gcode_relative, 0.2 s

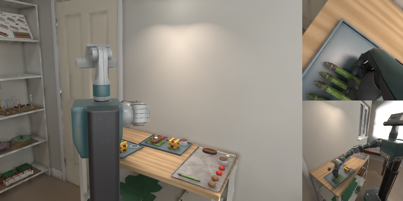R 665 -60 14, -17 27 -95, 57 -76 -32, 2, tips 18 34 106, 19 57 108, 7 44 65, -10 42 57, -22 41 52. Base. Camera -922 28 691, 95 -24 -22, -24 -97 3

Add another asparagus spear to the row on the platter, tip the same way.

G91 G1 X-0.6 Y-0.9 Z-4.6 A0.0 B0.0 C0.0 S0.6
